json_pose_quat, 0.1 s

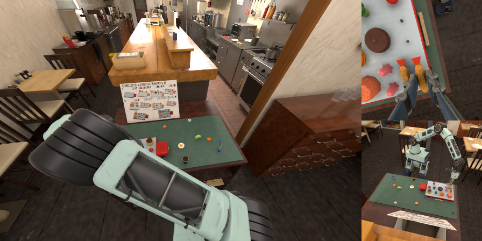R 250 550 79, 0 0 -100, -97 -24 0, 20. Base. Camera 1 142 707, 70 6 -71, 8 -100 0
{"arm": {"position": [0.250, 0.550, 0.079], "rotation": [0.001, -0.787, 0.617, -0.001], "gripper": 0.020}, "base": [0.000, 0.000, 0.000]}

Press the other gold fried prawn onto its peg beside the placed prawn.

{"arm": {"position": [0.251, 0.550, 0.076], "gripper": 0.001}}
